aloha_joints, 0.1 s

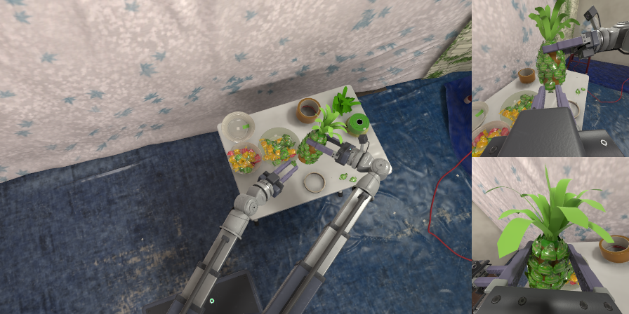R joints 56 130 130 79 -93 124, 601 -580 232, 79 59 -19, 41 -73 -55, 69. L joints -48 87 101 40 -25 -36, 538 -473 200, 40 -86 -33, -88 -45 11, 20. Torso joints 289. Camera 209 -150 1457, 32 -11 -94, -32 -95 0
[-0.840, 0.087, 0.101, 0.700, -0.440, -0.636, 0.26, 0.985, 0.130, 0.130, 1.379, -1.627, 2.156, 0.86, 0.289]

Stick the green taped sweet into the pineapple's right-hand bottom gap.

[-0.845, 0.091, 0.104, 0.660, -0.449, -0.605, 0.18, 0.967, 0.125, 0.125, 1.377, -1.618, 2.210, 0.36, 0.289]
